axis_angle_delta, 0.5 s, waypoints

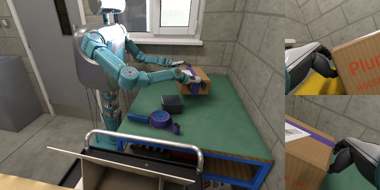R 669 -107 935, 28 38 -88, 94 9 34, 56, tips 14 11 124, 21 83 125, 4 82 125. L 619 173 937, 65 -27 -71, -76 -24 -61, 50, tips 10 -16 124, 18 -81 125, 4 -81 125. Base. Camera 516 -1061 1409, -18 85 -49, 98 20 -3

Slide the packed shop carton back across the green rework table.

right position: 3.4 -3.1 0.2; rotation: 0.27 -0.04 -0.96 5.3; gripper: 4.1; thumb: 1.5 0.4 -0.1; index: 0.2 -0.1 0.0; middle: 0.0 0.0 0.0
left position: 6.0 -5.0 -0.1; rotation: -0.11 -0.06 -0.99 6.7; gripper: 5.3; thumb: 0.5 0.3 0.1; index: 0.4 0.1 0.0; middle: 0.0 0.0 0.0
base: 0.0 0.0 0.0
